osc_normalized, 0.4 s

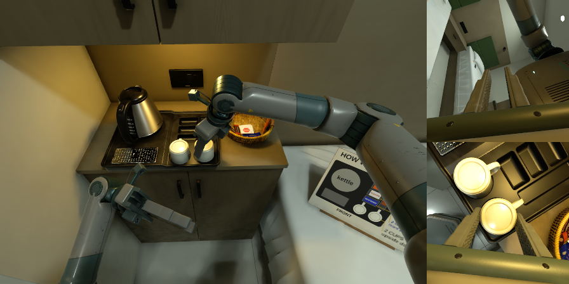R 589 10 948, 20 23 -95, 76 -65 0, 66. L 310 52 997, -44 -89 11, -9 17 98, 28. Base. Head -2 47. Camera 135 -2 1467, 68 -2 -73, -4 -100 0

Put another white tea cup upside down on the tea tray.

[-0.001, 0.004, -0.006, 0.000, 0.000, 0.000, 0.02, 0.000, 0.000, 0.000, 0.000, 0.000, 0.000, 0.57, 0.000, 0.000, 0.000, 0.000, 0.000]
